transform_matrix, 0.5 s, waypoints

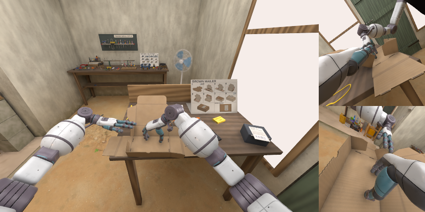R 749 37 843, 1 0 -100, 28 96 1, 71, tips 22 13 153, 30 104 155, 6 103 155. L 785 263 844, -1 -47 -88, 1 88 -47, 35, tips 73 -128 92, 38 -177 119, 6 -190 126. Base. Head 0 31. Camera 224 0 1413, 85 0 -52, 0 -100 0
right matrix: -0.961 0.278 0.008 0.749 0.278 0.961 0.005 0.037 -0.006 0.007 -1.000 0.843; gripper: 0.071; thumb: 0.022 0.013 0.153; index: 0.030 0.104 0.155; middle: 0.006 0.103 0.155
left matrix: -1.000 0.015 -0.009 0.785 0.017 0.880 -0.474 0.263 0.001 -0.474 -0.880 0.844; gripper: 0.035; thumb: 0.073 -0.128 0.092; index: 0.038 -0.177 0.119; middle: 0.006 -0.190 0.126
base: 0.000 0.000 0.000
head: 0.000 0.549

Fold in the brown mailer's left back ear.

right matrix: -0.964 0.264 -0.004 0.748 0.264 0.964 -0.002 0.037 0.003 -0.003 -1.000 0.828; gripper: 0.072; thumb: 0.022 0.013 0.154; index: 0.030 0.103 0.155; middle: 0.006 0.104 0.155
left matrix: -1.000 0.014 -0.010 0.765 0.017 0.877 -0.480 0.258 0.002 -0.480 -0.877 0.814; gripper: 0.034; thumb: 0.072 -0.128 0.092; index: 0.038 -0.178 0.119; middle: 0.007 -0.190 0.125
base: 0.001 0.000 0.000
head: 0.003 0.550
